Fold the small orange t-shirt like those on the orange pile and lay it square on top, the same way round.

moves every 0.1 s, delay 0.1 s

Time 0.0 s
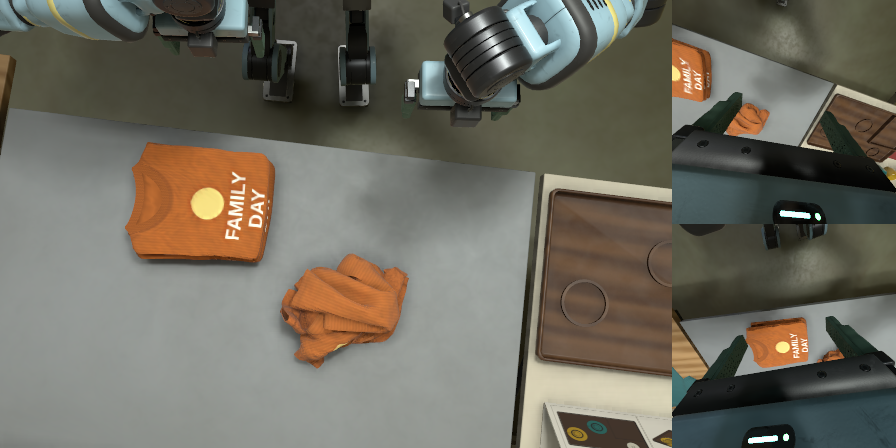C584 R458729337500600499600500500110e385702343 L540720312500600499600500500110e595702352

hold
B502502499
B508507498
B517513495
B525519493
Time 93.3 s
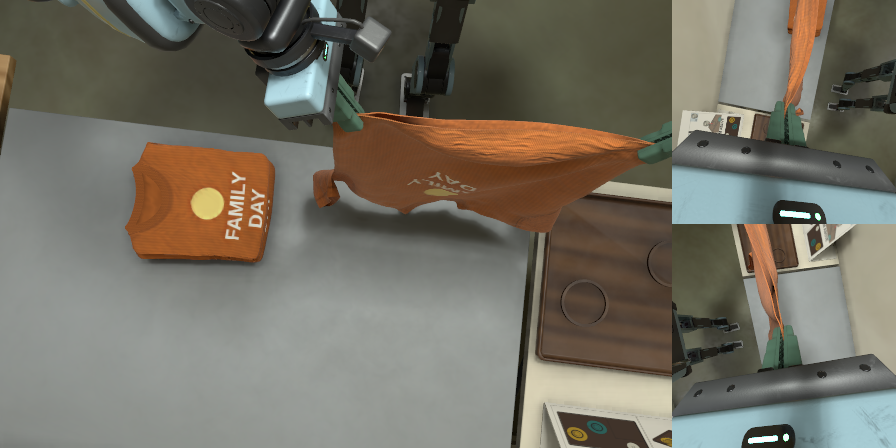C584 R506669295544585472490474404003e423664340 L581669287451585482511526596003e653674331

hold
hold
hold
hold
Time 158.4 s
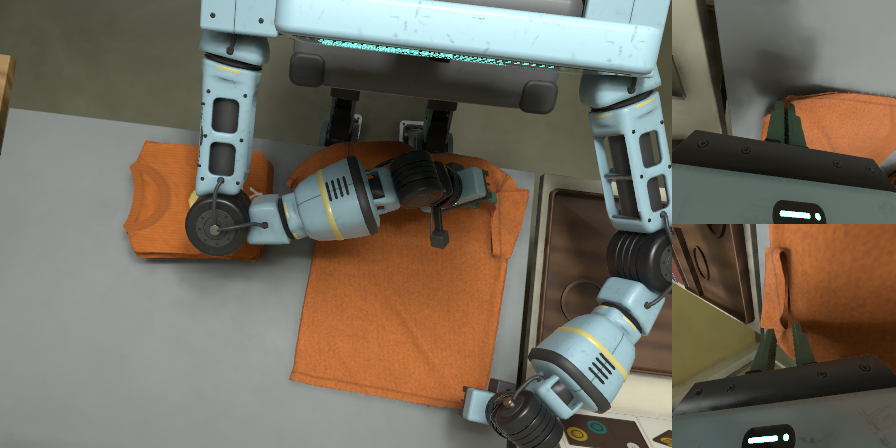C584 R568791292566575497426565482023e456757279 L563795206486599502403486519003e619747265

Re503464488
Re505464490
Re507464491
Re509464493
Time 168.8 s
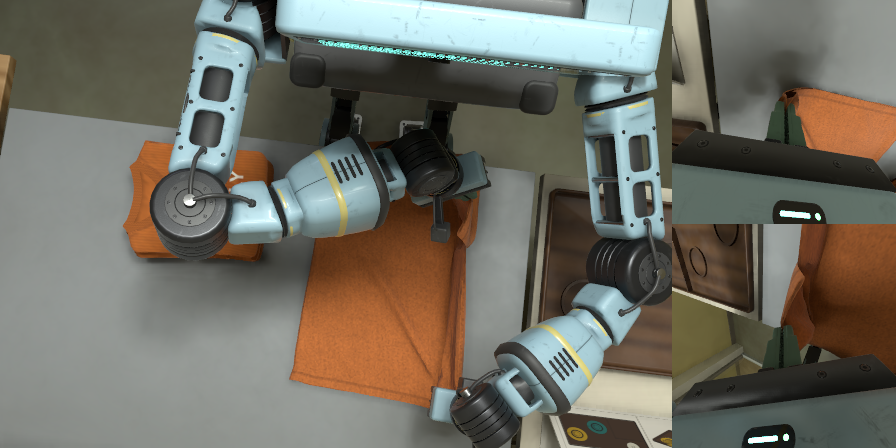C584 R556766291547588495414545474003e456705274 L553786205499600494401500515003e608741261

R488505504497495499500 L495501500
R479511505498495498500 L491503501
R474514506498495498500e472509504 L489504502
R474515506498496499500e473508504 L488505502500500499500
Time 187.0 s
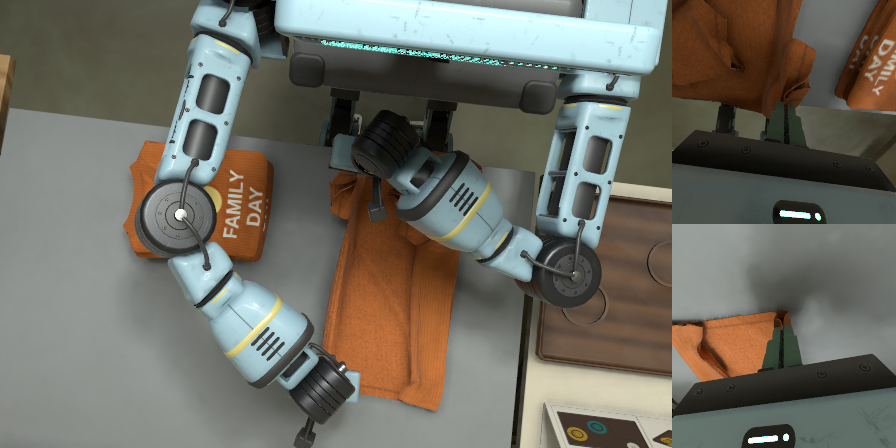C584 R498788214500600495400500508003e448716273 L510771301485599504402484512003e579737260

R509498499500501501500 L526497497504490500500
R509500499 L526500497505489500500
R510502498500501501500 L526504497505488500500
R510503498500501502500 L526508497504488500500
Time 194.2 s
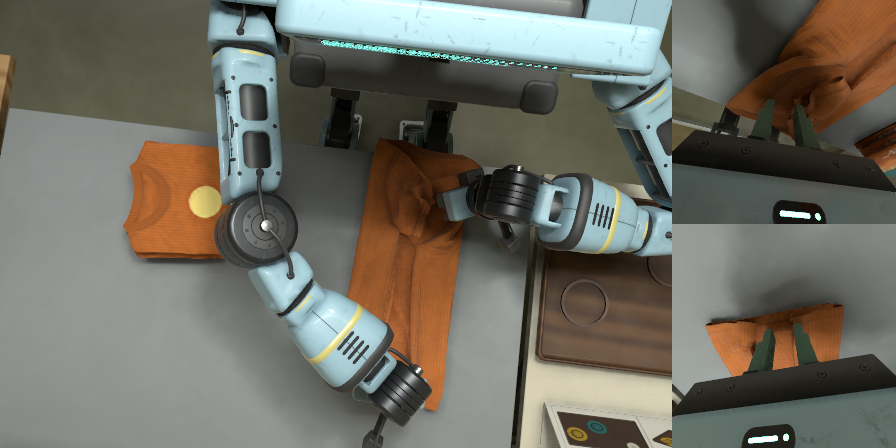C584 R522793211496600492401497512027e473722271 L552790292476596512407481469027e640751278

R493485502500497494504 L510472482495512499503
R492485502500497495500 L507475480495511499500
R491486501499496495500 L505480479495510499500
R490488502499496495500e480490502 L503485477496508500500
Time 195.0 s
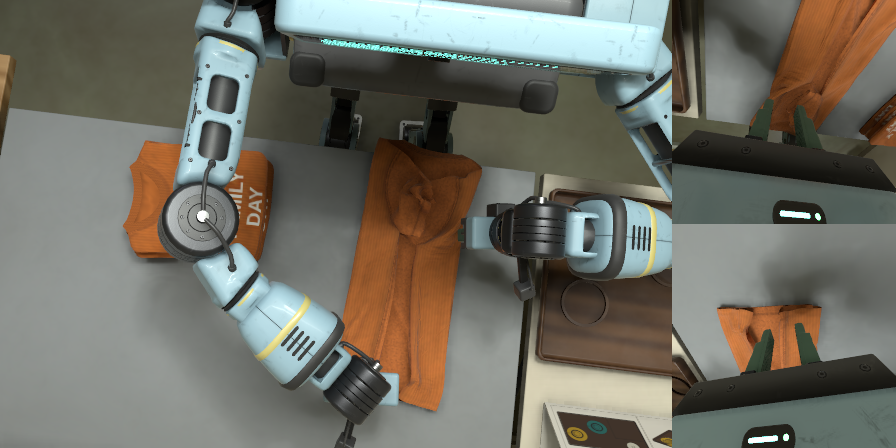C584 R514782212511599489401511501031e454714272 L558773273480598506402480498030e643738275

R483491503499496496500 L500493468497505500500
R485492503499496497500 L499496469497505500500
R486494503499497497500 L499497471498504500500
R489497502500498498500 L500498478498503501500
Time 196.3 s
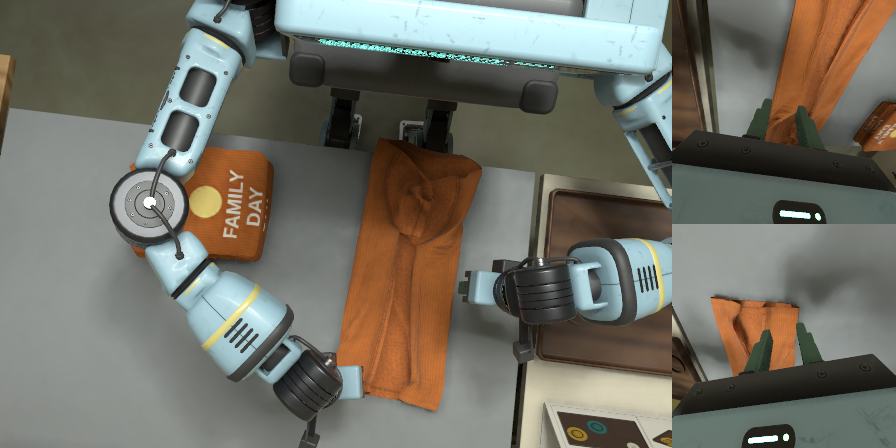C584 R503777214520597489402519492034e440713276 L558769253480598503403480509034e639736273

L493509525505495495500e491500494
L492510531506494494500
L491511535507492493497
L490512536507492492500
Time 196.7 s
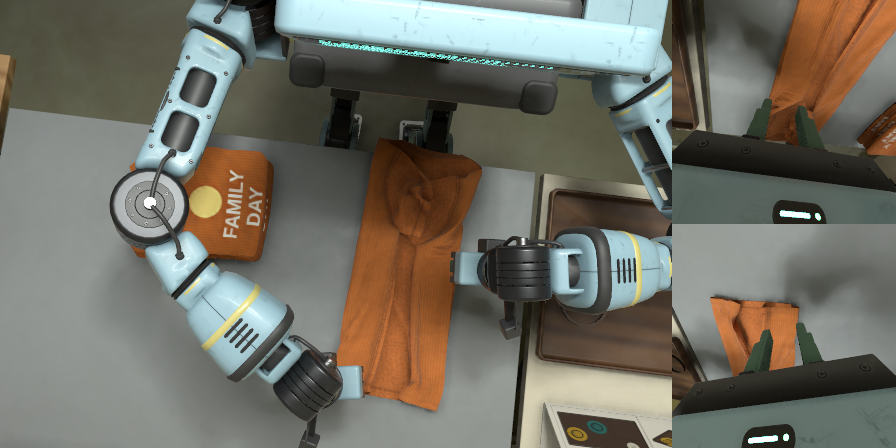C584 R503777214519597489402519492034e440713276 L555773263486599509401486501034e636737270

L490512537507492492500
L489512537507492492500
L490511536507492493500
L491510532507493494500
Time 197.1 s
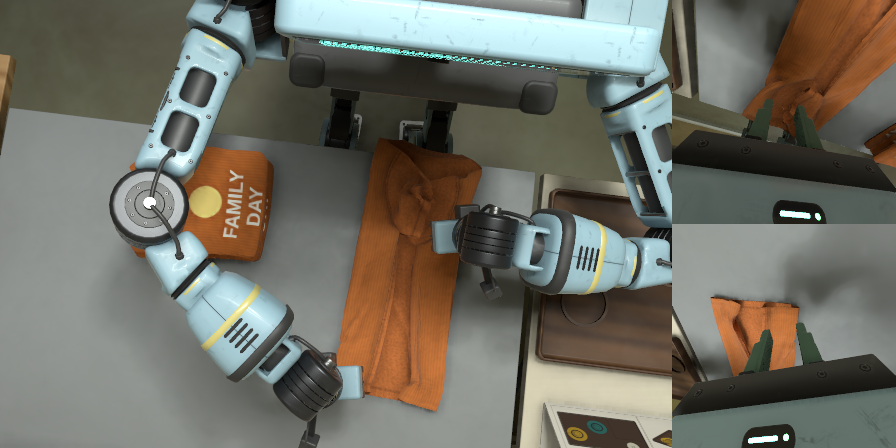C584 R503776214519597489402519492034e440713276 L550778280496598518401499487031e627740266

L492509528506494494500
L494507522504496495500
L496504514503497497500
L498502507
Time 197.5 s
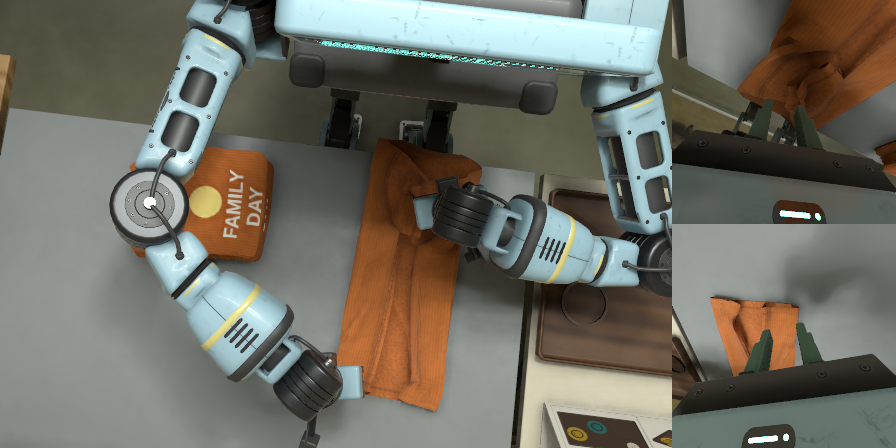C584 R503777214519597489402519492034e440713276 L546782292503597526403509479031e618744264

hold
hold
hold
L500503500
L499506501
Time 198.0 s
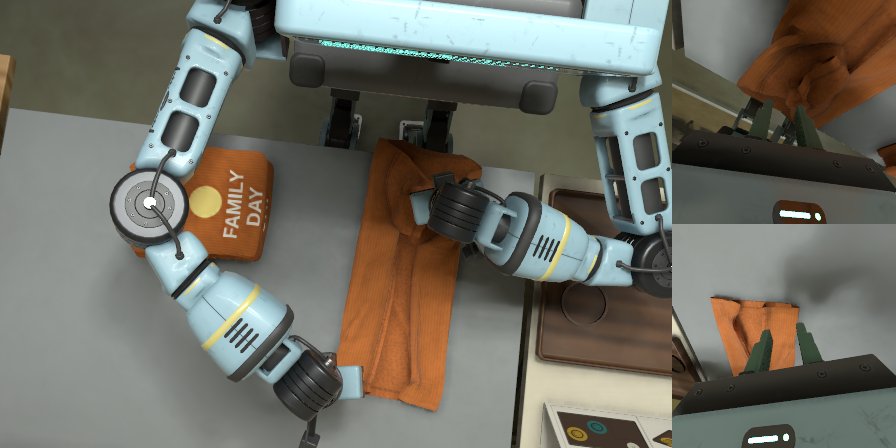C584 R503777214520597489402519492034e440713276 L545783294503596527403510477031e617745264

L499511502
L499514502
L499517502
L499519503
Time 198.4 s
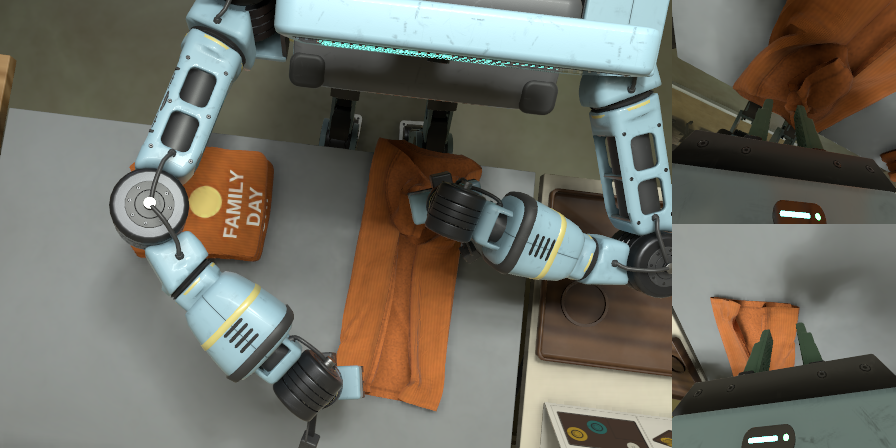C584 R503777214520597489402519492034e440713276 L545787294503596527403510478031e617748265

L499518503
L499515502
L499512502
L499508501
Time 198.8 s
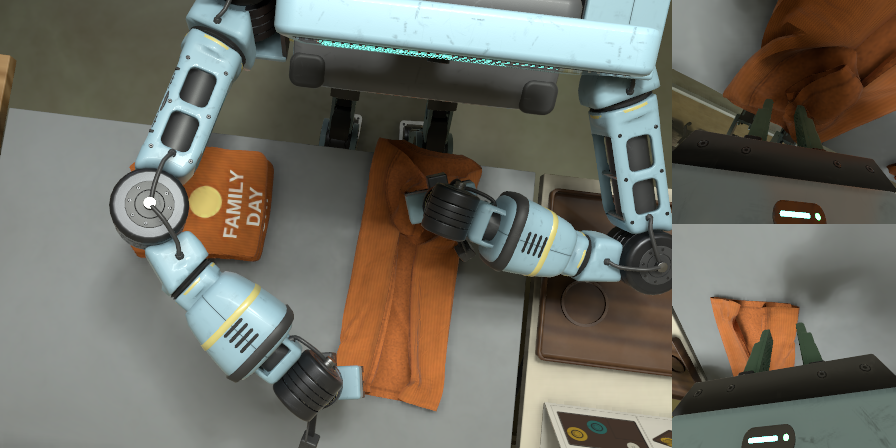C584 R503777214520597489402519492034e440713276 L545795296503596527403510478031e618752266

hold
L500501500
L500500500500500501494
hold
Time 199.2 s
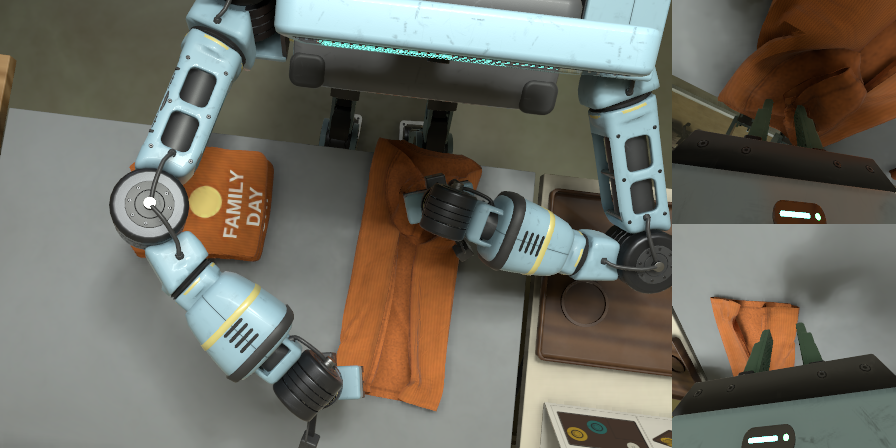C584 R503777214520597489402519492034e440713276 L544797296503596527403510478031e618753267

hold
hold
L500500500500500499493
hold
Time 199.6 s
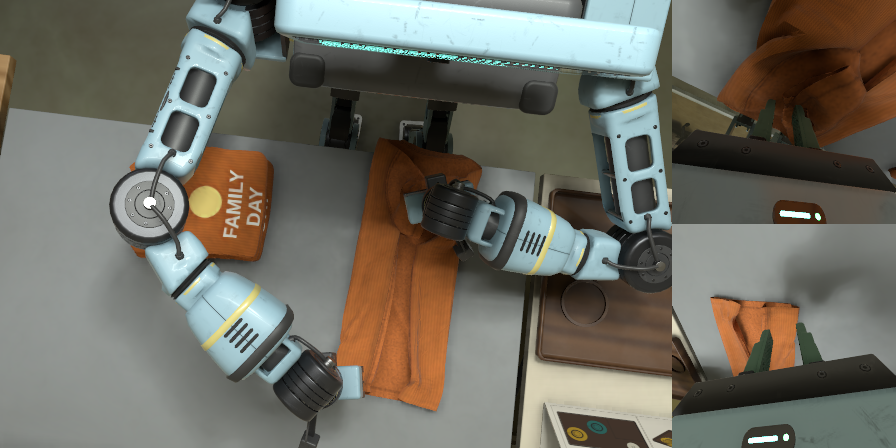C584 R503777214520597489402519492034e440713276 L544797296502596527403509477025e618753267

hold
L500500501500500500494
hold
hold
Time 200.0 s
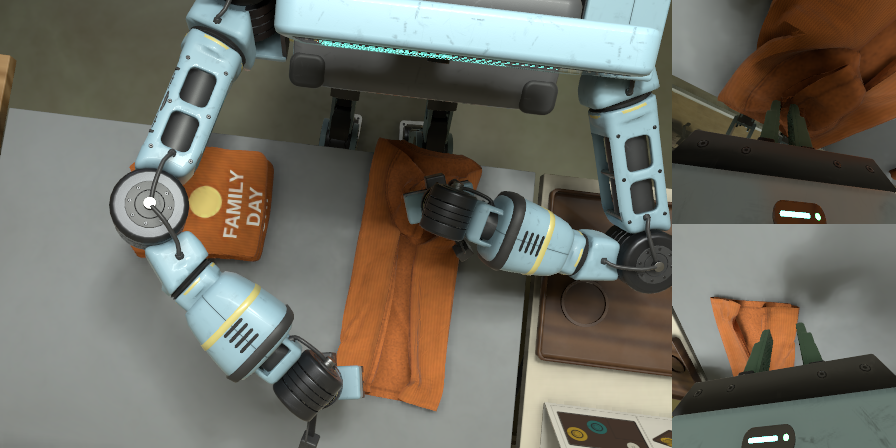C584 R503777214520597489402519492034e440713276 L544797296503596527403510477012e618753267

L500500500500500500488
hold
hold
hold
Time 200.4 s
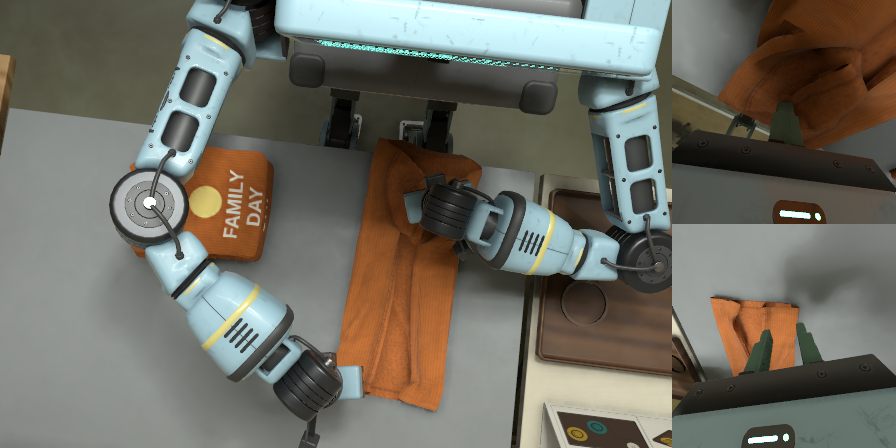C584 R503777214520597489402519492034e440713276 L544797296503596527403510477000e618753267

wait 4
L503501500
L505502501501499500500
L508502503502499500500
L511501504502500500500e513497504
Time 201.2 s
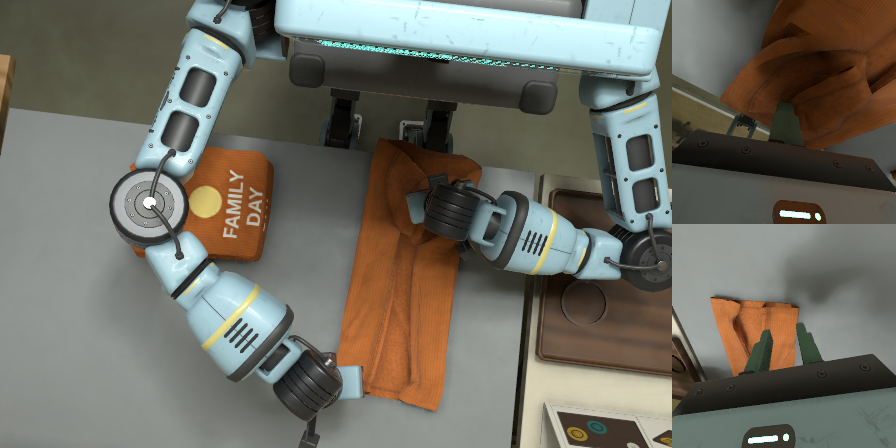C584 R503777214520597489402519492034e440713276 L546798296503596528403510477000e619753267

L514500505
L515498506501500500500
L513495504502499500500
L510491500501498500500
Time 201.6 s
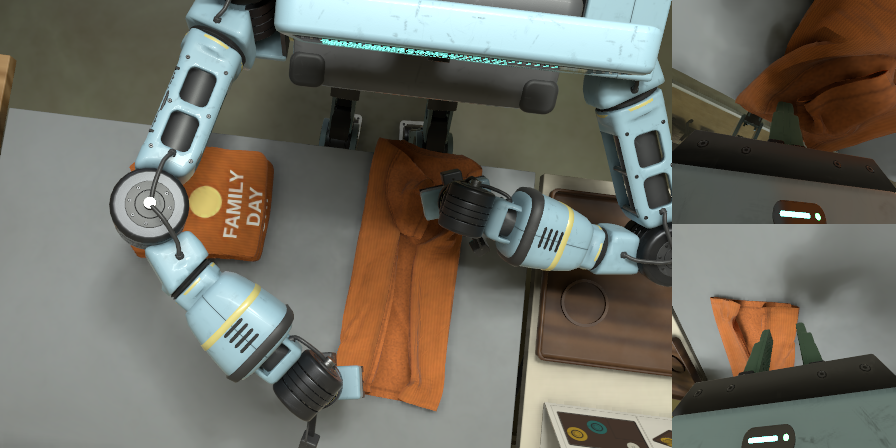C584 R503777214520597489402519492034e440713276 L552797299503595530403510477000e625752270

L507487498500498499500
L504484497500498499510
L502484496499497499508
L501486494497496499508
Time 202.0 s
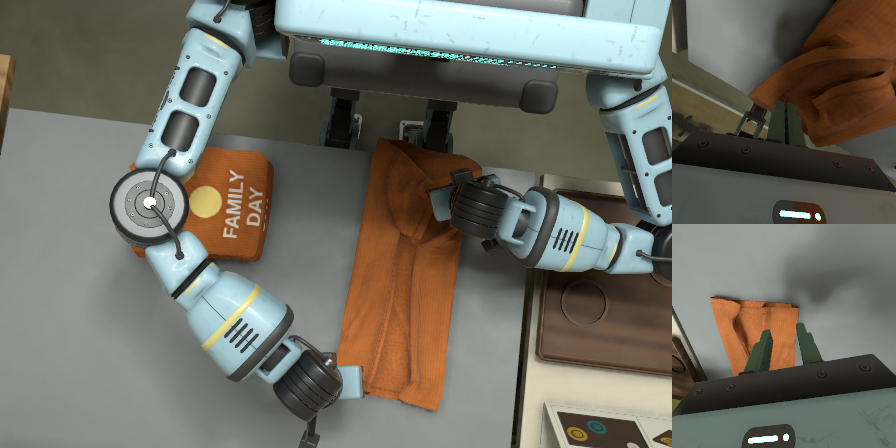C584 R503777214520597489402519492034e440713276 L555791298502595531404511474007e628749270

L499487492496496499500
L498488491497496499508
L497488489497496499500
L496489488497495499503
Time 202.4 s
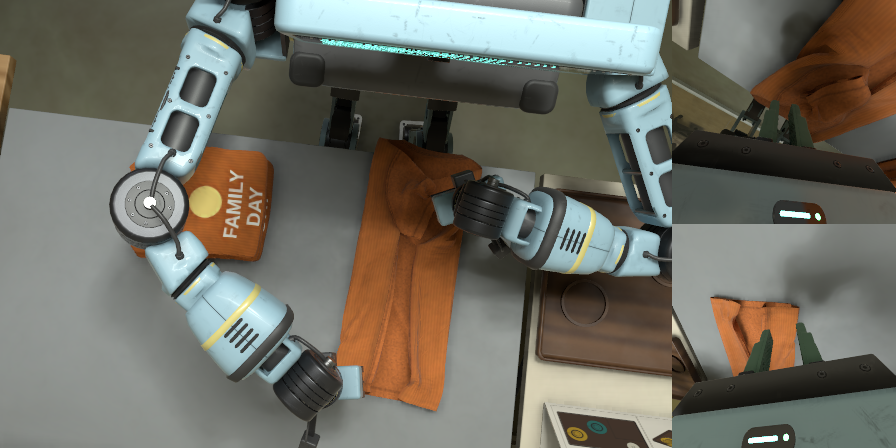C584 R503777214520597489402519492034e440713276 L554785294502597526406511467015e628745268

L496490488497496499500
L495491489497497499500
L495494491498498500500
L496496493499498500500
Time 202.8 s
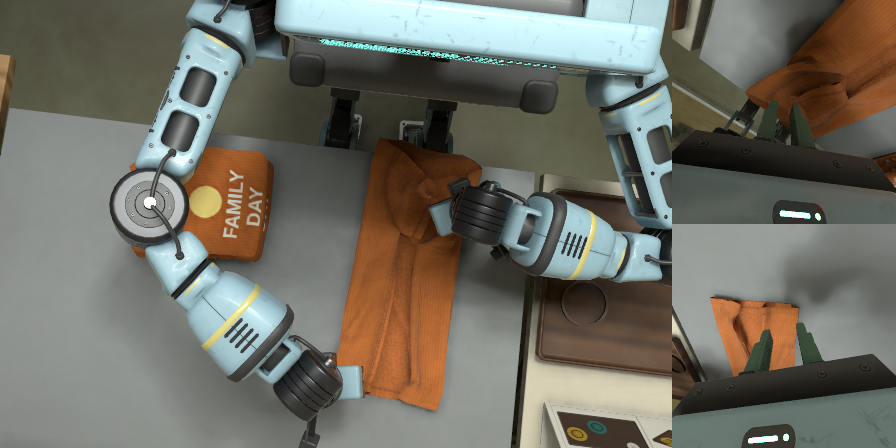C584 R503777214519597489402519492034e440713276 L552781289502598522408510461018e626742267

hold
L500499499499500500503
hold
L500500500500500500500
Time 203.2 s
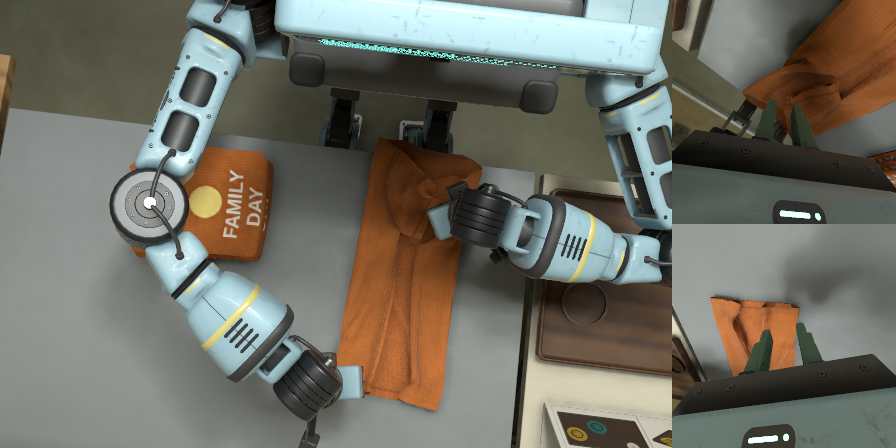C584 R503777214520597489402519492034e440713276 L552780288502598521409510460021e625741266

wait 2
R500500500500498500500 L500500496500498500500
R500500500500495500500 L500500490500496500500
R500500499501492500500 L499499483500494500500
R500501499501490501500 L499498478500492500503
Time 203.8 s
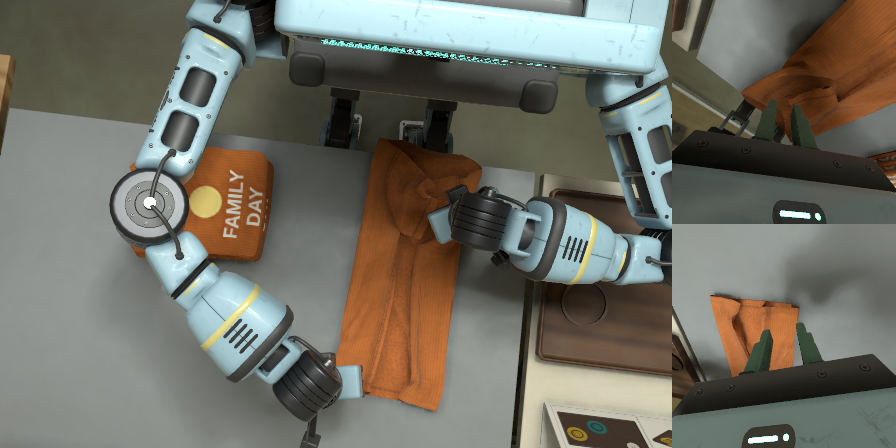C584 R503777214520597490402519488034e440713276 L552780286501598521410510458021e626741266

R500501499501488501500 L499498474500491500500
R501501500502486501500 L498499471500490500500
R500502499502485502500 L498499469500489500500
R500502499501485502500 L498499468501488500503
